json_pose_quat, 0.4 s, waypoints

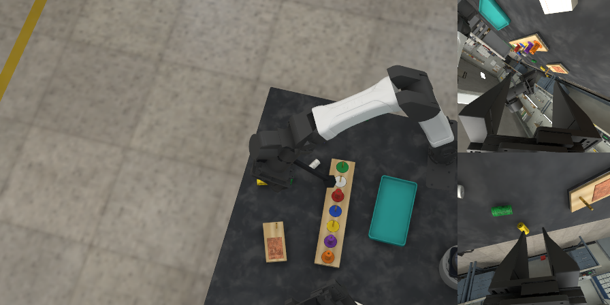R 456 -132 60, 39 14 -91, -1 99 15, 30. L 302 141 119, 16 -85 -50, 79 42 -45, 75. Camera 342 571 1801, 13 -40 -91, -98 -17 -7
{"right": {"position": [0.456, -0.132, 0.060], "rotation": [0.200, 0.009, 0.977, 0.073], "gripper": 0.030}, "left": {"position": [0.302, 0.141, 0.119], "rotation": [0.283, 0.349, 0.793, -0.411], "gripper": 0.075}}

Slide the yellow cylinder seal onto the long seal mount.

{"right": {"position": [0.483, -0.150, 0.047], "rotation": [0.328, -0.087, 0.939, 0.046]}, "left": {"position": [0.301, 0.141, 0.119]}}
